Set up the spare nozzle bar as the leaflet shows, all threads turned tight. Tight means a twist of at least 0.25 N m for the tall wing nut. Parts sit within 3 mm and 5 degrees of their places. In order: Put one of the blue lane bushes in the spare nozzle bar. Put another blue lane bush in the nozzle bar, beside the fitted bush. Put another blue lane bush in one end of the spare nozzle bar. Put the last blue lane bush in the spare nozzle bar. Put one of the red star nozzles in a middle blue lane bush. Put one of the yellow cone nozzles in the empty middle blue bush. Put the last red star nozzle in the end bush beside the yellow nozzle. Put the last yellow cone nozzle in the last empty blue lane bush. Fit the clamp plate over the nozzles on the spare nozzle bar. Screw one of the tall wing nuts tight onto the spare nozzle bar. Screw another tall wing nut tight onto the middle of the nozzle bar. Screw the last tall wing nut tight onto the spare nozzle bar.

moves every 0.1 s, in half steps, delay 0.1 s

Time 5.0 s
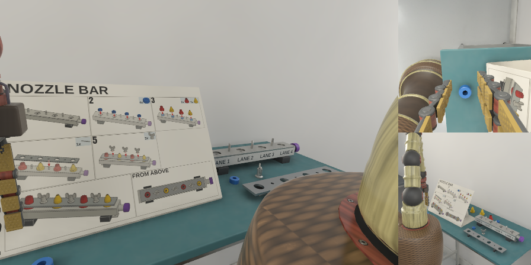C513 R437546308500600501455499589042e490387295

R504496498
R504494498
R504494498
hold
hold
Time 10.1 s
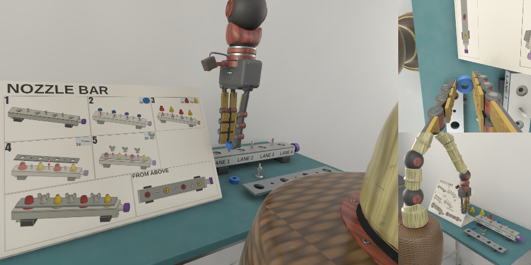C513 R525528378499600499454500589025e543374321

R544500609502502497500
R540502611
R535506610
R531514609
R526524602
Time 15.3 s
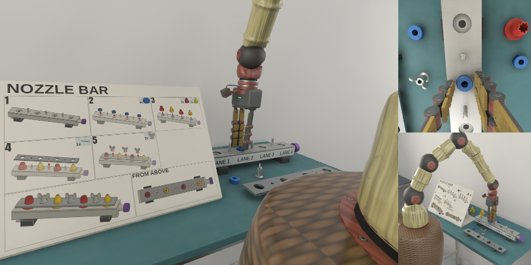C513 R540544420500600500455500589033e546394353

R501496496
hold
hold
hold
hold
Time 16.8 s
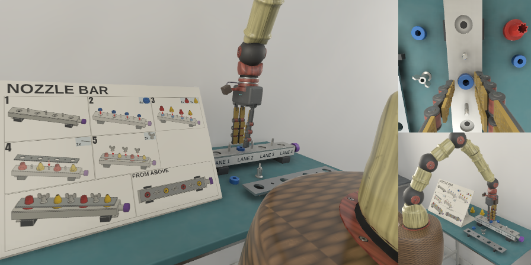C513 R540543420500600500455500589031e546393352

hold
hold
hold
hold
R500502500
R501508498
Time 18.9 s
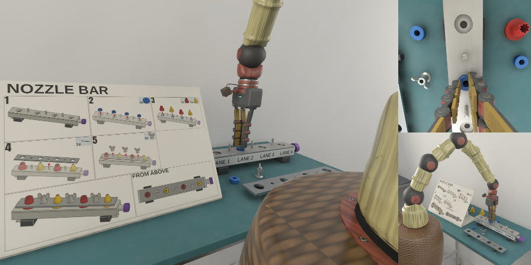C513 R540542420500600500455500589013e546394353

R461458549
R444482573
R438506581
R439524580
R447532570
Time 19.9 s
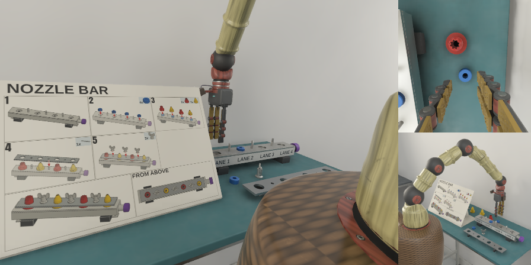C513 R521547444501600499455501589041e537408366

hold
R501512498
R504528498
R502544497
R501548498
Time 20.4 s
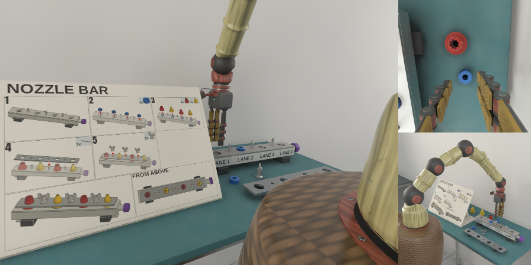C513 R522551444500600500455501589041e536410367

R501546496
R501532498
R501516498
hold
hold
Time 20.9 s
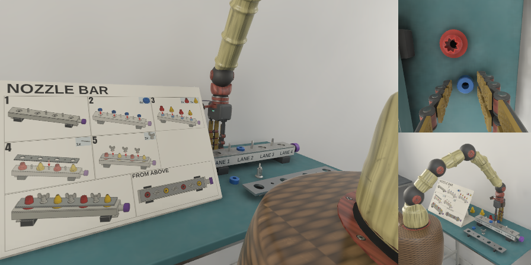C513 R522560444500600500455501589041e536416371

hold
R501496498502500501475
hold
hold
hold
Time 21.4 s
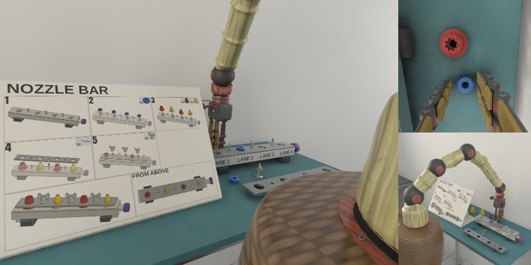C513 R522560444500600500455500589041e536416371

hold
hold
hold
hold
hold
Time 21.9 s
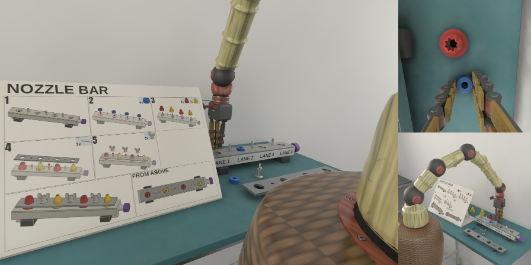C513 R522560444500600500455500589026e536416371

hold
R500492497
R500472497
R508446496
R533428490
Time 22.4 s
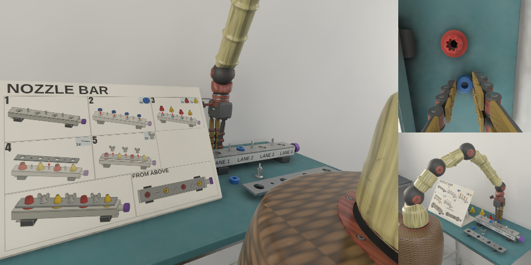C513 R522557444500600500455499589026e536415370

R562426483
R584434477
R594444475
R598454470
R599460466
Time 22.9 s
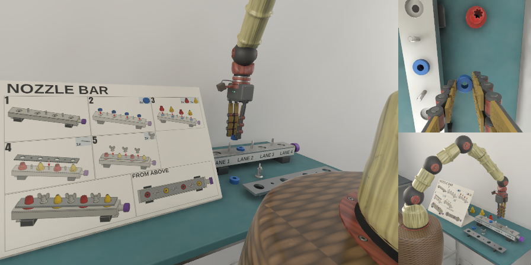C513 R540540440499600501455499589026e546402361

R596474459
R589490458
R560516469
R531532484
R509530492
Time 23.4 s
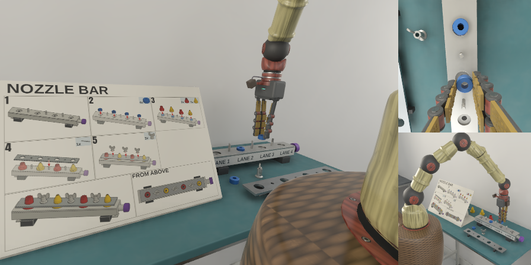C513 R562540431499600500455499589026e558397356

hold
hold
hold
hold
hold
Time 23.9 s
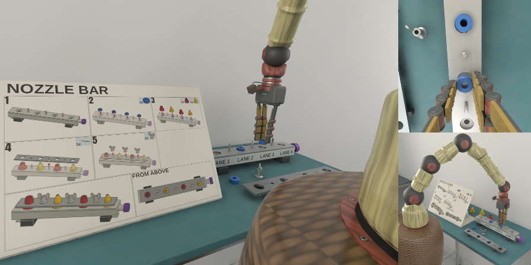C513 R562541431500600500455500589026e558397357

R498504499
R498512499
R498514499
R498512499
R500508497
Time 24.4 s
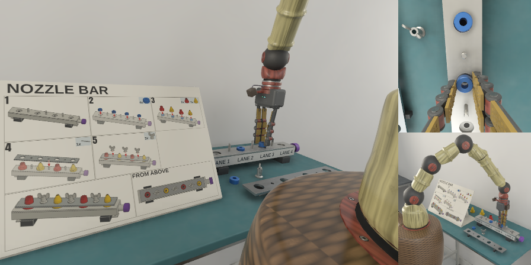C513 R562544431500600500455500589026e558399358

R500508497
R500508497
R500510497
R500512497
hold
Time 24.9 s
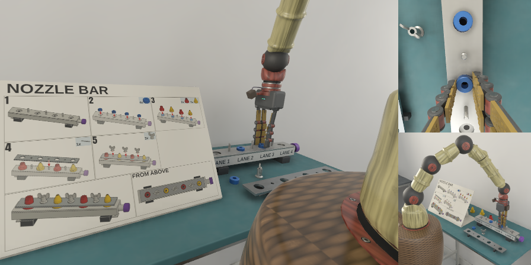C513 R562546431500600501455499589026e558400359

R500508497
hold
R500510497
R500516497
R498524496
R499532494
R501534496
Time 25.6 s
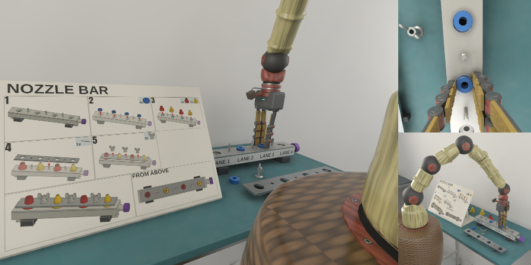C513 R562547431500600501455499589026e558401360

R501532496
R501530496
R501520496
R500508497
R500498497
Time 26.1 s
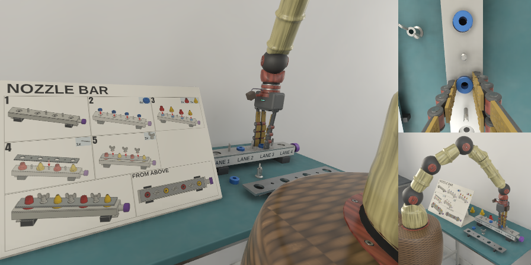C513 R562547431500600500455500589026e558401361

R500490497
R500488497
hold
hold
R500488497500500500510
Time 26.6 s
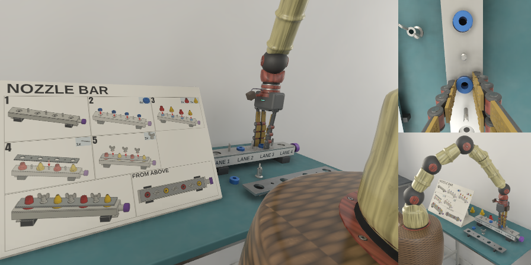C513 R562547431500600500455500589026e558400359

R500488497500500500507
hold
hold
hold
hold
R500494500
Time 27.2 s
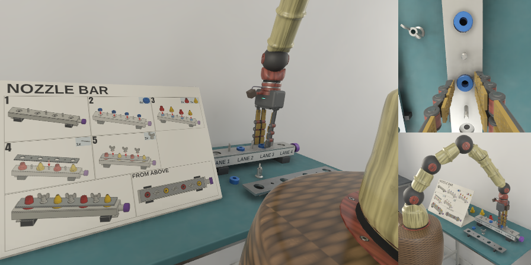C513 R562545431500600500455500589033e558400359

R498482499
R500478497
R499486494
hold
hold
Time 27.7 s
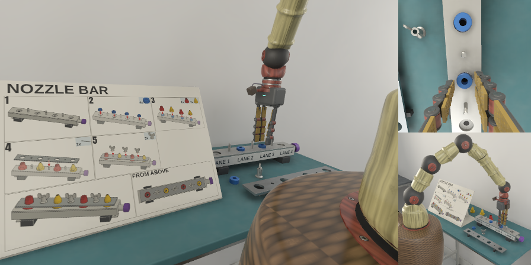C513 R562543431500600500455500589033e558398358

hold
hold
Re498496512
R497496498
hold
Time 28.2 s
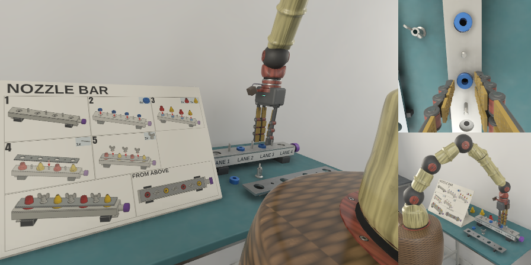C513 R562543431500600500455500589033e558398358

hold
hold
R500496497501500498480
hold
R498496496
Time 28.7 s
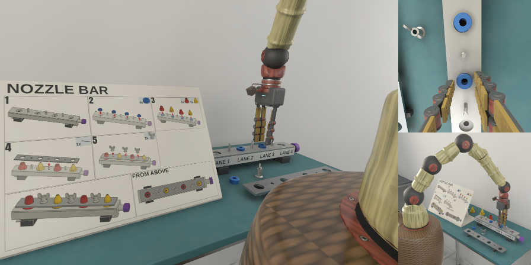C513 R562543431500600500455500589033e558398358

hold
hold
hold
hold
hold
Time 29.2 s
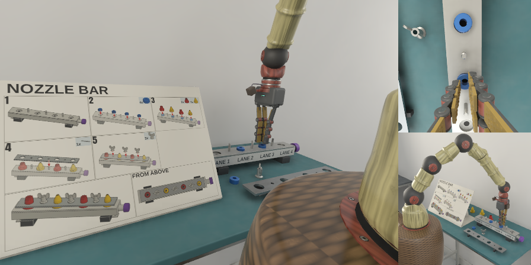C513 R562543431500600500455500589013e558398358

hold
R500504497
R500512497
R500520497
R500522497
R498530496
R497536495499500502500
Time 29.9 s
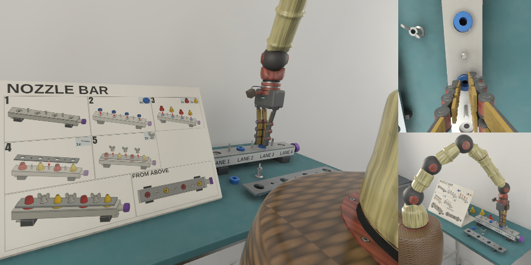C513 R562545431501600501455500589013e558399359

hold
R498534493
R497518495
R498504496
R498500496
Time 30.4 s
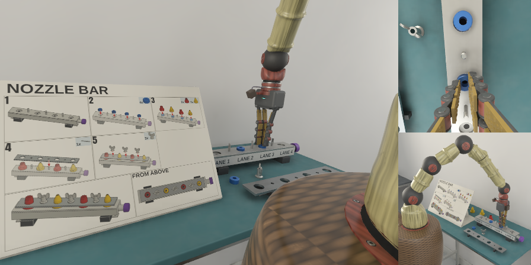C513 R562545431500600500455500589013e558400360

hold
hold
R495474493502500501529
R488448493
R455436492502506501500
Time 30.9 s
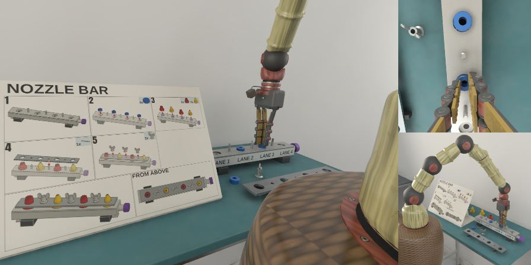C513 R562544431500600499455501589013e558399359

R417446488500514500500
R393464487500516500500
R385478488500518500500
R386490486500518500500
R386492486500518500500
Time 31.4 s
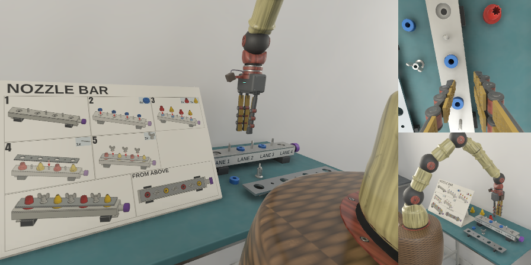C513 R541533429500600500465500594035e548392352

R387494482500518503500
R388498480500518503500
R388500477500518503500
R387502475499518502500
R391502470499518502500
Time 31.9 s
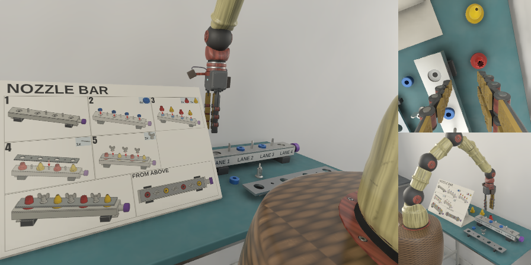C513 R508533424500600500483500599042e530393349

R392502465500518503500
R394504460500518503500
R397504456500516503500
R399504453499516502500
R399504450500518503500
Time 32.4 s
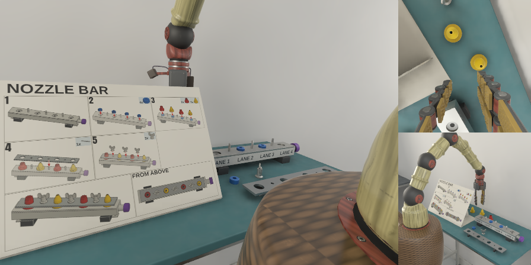C513 R483534416501600500497500600042e519395346

R400506449500518503500
R403506446500516503500
R404506444499516502500
R404506444499518502500
R403508446499518502500
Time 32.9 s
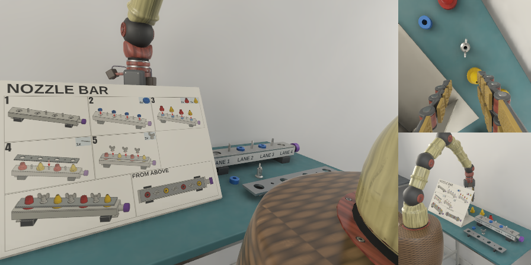C513 R453537401501600500514500599042e502398339

R404510444500518503500
R407518444500518503500
R414524447500520503500
R439534462499518502500
R465534477499514502500
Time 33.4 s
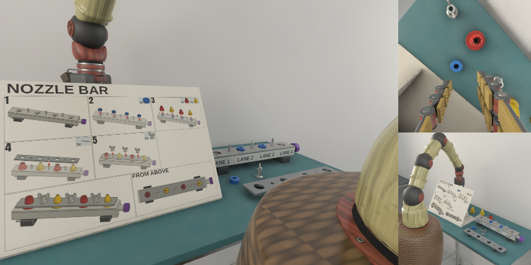C513 R428542387500600500531499595042e488405334

R489522491499508502500
R500506497
hold
Re489500507
hold
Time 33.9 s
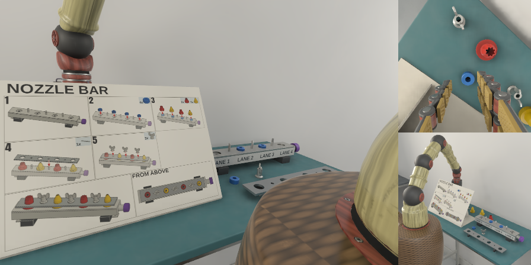C513 R425546386500600500536500593042e487408335

hold
hold
hold
hold
R506496499
R507496501
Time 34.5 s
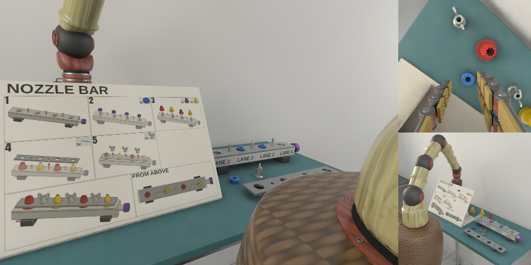C513 R425546385500600500536500593042e486407335

hold
hold
hold
R508508499
R516524500
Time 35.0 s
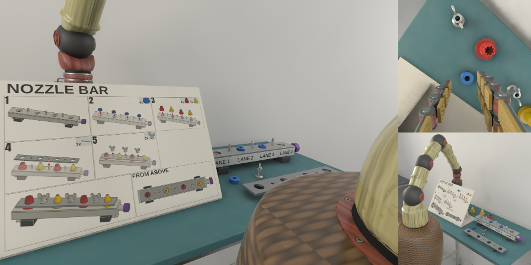C513 R426547386500600500536500593042e486407335

R517542501
R512548502
R506544499
R504534498
R502516497502500501500
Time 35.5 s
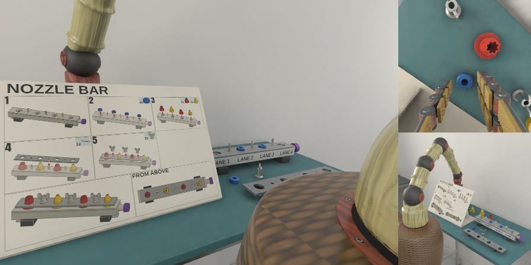C513 R428558386500600500536500593042e484412338

hold
hold
R503496500
hold
hold
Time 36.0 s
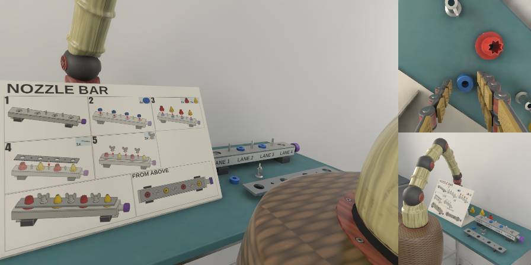C513 R428560386500600500536500593042e484414339

hold
R501498498
hold
hold
hold
R503496500500500500474
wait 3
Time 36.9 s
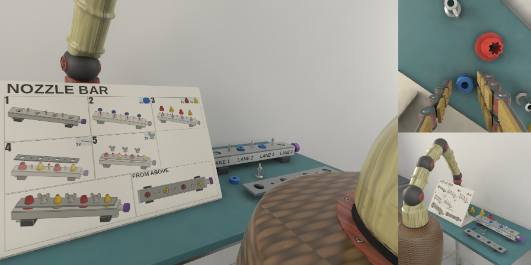C513 R428560386500600500536500593042e484414339

hold
hold
hold
hold
hold
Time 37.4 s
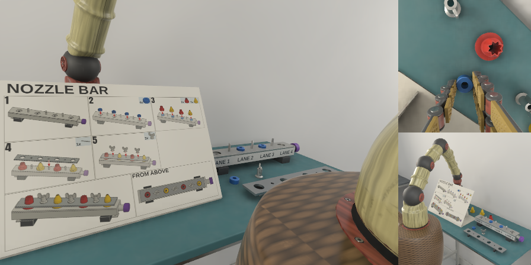C513 R428560386500600500536500593026e484414339

hold
R501492498
R503470500
R510446503
R539434518500498500500
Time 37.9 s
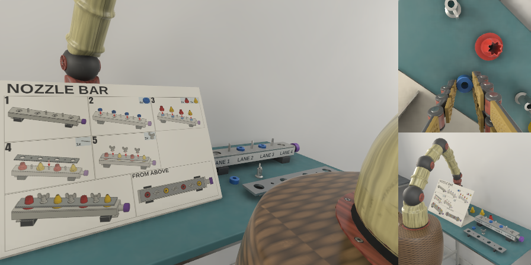C513 R428557386500600500536500593026e486411338

R568438533500494500500
R586448546500492500500
R593458551500492500500
R594466552498492499500
R595470550500492497500
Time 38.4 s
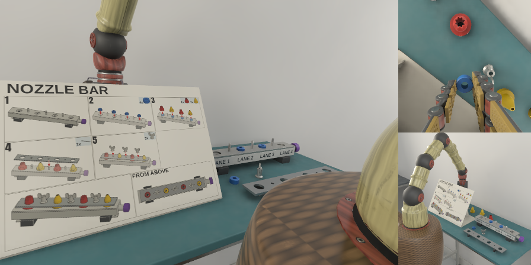C513 R447544396499600500531500595025e500401341

R595474550501492498500
R597478549501490498500
R600482548501490498500
R601484550501492498500
R601486550501492498500
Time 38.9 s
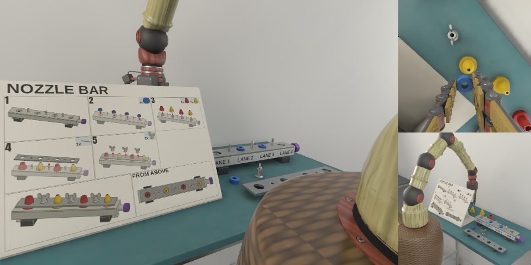C513 R472538410499600500523500597025e514396345

R601488547500490497500
R601488540500490497500
R605488532501490498500
R607488510500490500500
R607490488500490500500
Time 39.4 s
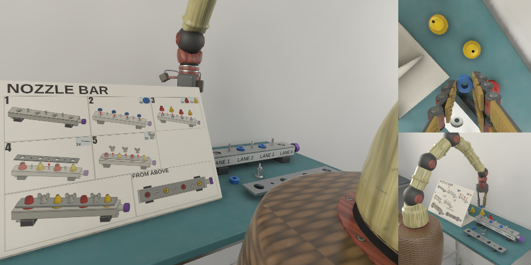C513 R495536420500600500515500599025e525395349

R596496459501492498500
R579506443501492498500
R551522449500492497500
R525534469498494499500
R508526486498496499500
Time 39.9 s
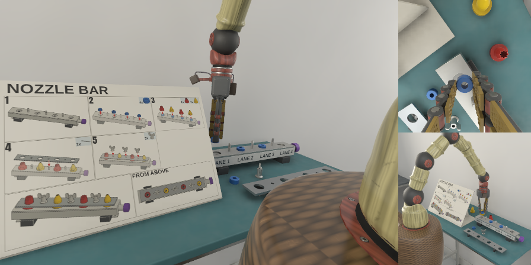C513 R518538411499600501507499600025e536389344

Re494504521
R501496498
hold
hold
R501504498
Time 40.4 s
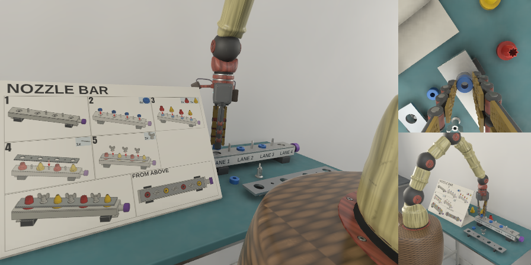C513 R518541409500600500506500600025e536390346

R501512498
R501516498
R501512498
R502510497
R502508497
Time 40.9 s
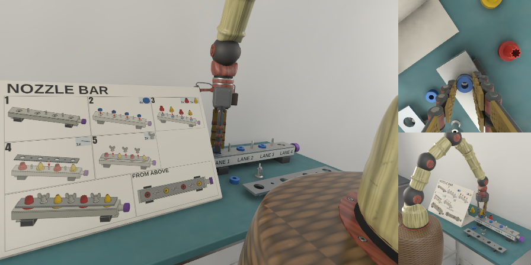C513 R518545409500600500506500600025e535392348

R501508498
R501508498
R501510498
hold
hold
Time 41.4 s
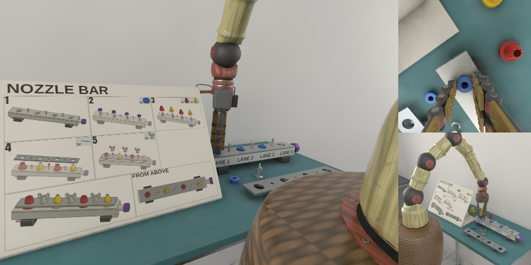C513 R519546409500600500506500600025e535393349

hold
R502514497
R501522496
R501530496
R504534495
R504532495
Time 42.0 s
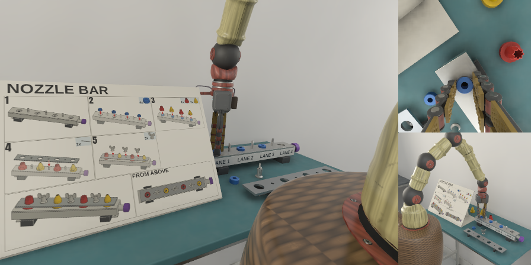C513 R518547409500600500506500600026e535393350

R504530495
R504518495
R502506497
R502498497
R502490497
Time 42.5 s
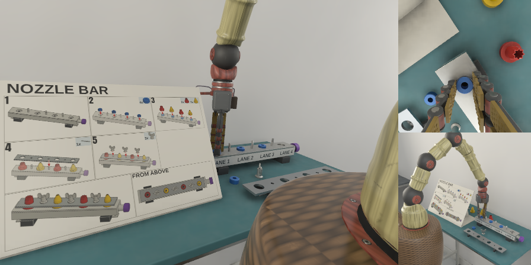C513 R518547409500600500506500600026e535394350

R504488498
hold
hold
R504488498500500500510
R504488498500500500507
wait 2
